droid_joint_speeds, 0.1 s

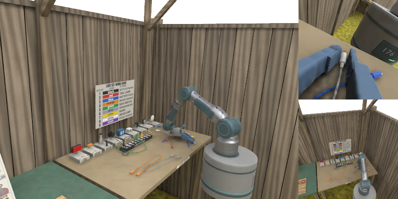R joints 22 62 93 -20 93 -17, 333 -211 859, -93 0 -36, -5 99 13, 15. Torso joints 188. Base. Camera -196 1503 1619, 48 -85 -23, -87 -50 5

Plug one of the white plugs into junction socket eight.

[0.00, 0.00, 0.00, 0.00, 0.00, 0.00, 0.90, 0.000, 0.000, 0.000, 0.00]
